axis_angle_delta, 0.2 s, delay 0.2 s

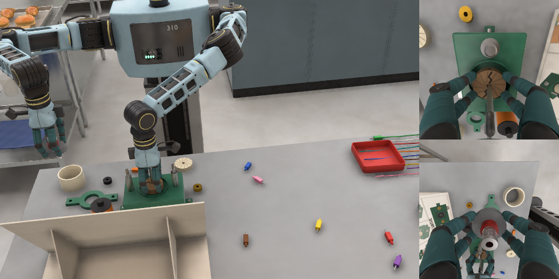R 482 -312 220, 0 1 -100, -100 -1 0, 41, tips 19 -28 130, 19 29 131, -19 28 131, -19 -28 131. L 518 -60 90, 0 0 -100, 100 0 0, 41, tips 19 29 130, 19 -28 130, -19 -28 130, -19 28 130. Base. Camera 1477 75 885, -82 3 -57, 8 99 -6

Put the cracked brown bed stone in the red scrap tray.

right position: 0.0 0.0 0.1; rotation: -1.00 -0.08 -0.04 0.1; gripper: 2.6; thumb: 0.0 1.5 -0.4; index: 0.2 -2.3 -0.7; middle: 0.2 -2.3 -0.7; ring: 0.2 2.2 -0.7
left position: 0.0 0.0 4.4; rotation: 0.19 -0.95 0.24 0.1; gripper: 2.6; thumb: 0.0 -1.4 -0.3; index: 0.0 2.0 -0.6; middle: 0.0 2.1 -0.6; ring: 0.0 -2.1 -0.6
base: 0.0 0.0 0.0
